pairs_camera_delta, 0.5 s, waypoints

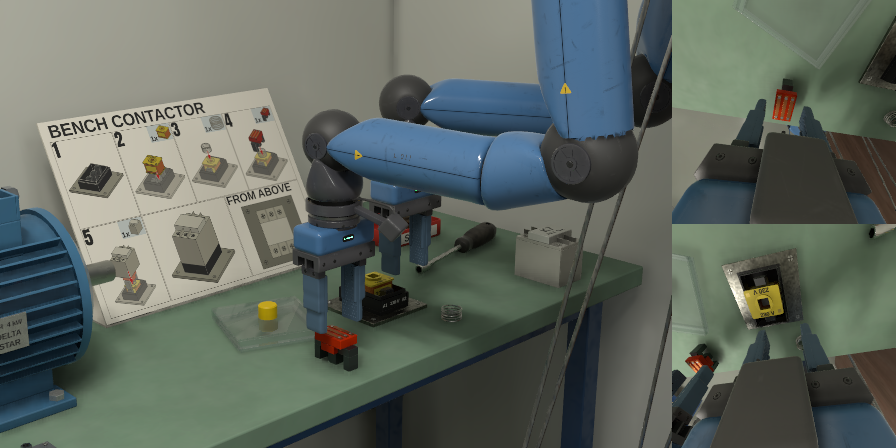R 97 51 1496, 1 96 29, 73 -21 65, 46. L -2 115 1335, 1 96 29, 73 -20 65, 50. Base. Camera 559, -1 -96 -29

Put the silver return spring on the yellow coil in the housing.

R: position x=+63 y=+36 z=-16 rotation rx=-0.4 ry=+0.0 rz=+0.0 | L: position x=+0 y=+0 z=+0 | base forward=+0 left=+0 turn_left=+0.0
